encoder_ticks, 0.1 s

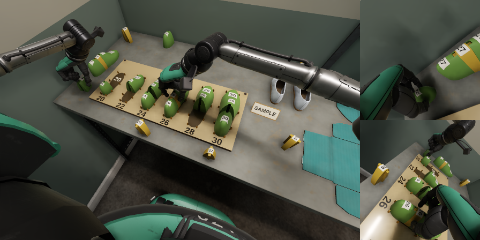R joints 83 6 -89 79 86 -50 -16, 444 187 49, 0 0 -100, 8 100 0, 21, tips 15 22 124, 15 72 125, 6 45 63, -10 43 56, -22 42 51. L joints 48 74 -52 88 44 -97 101, 423 569 20, -18 -1 -98, 4 -100 0, 18, tips 15 -24 124, 15 -69 126, 7 -44 74, -10 -40 66, -21 -39 59. Torso joints 241. Base. Head 20 51. Camera 125 27 466, 48 22 -85, 34 -94 -4
2988,2121,1031,2952,3022,1476,1866,21,15,22,124,15,72,125,6,45,63,-10,43,56,-22,42,51,2589,2895,1458,3053,2552,941,3196,18,15,-24,124,15,-69,126,7,-44,74,-10,-40,66,-21,-39,59,241,0,0,2048,2277,2630

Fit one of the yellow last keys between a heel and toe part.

3015,2146,1051,2997,3027,1448,1897,29,15,17,124,15,77,125,6,44,69,-10,41,60,-22,41,53,2586,2891,1457,3049,2549,947,3199,0,15,-34,124,16,-62,126,7,-43,73,-10,-40,66,-21,-39,59,241,0,0,2048,2277,2629
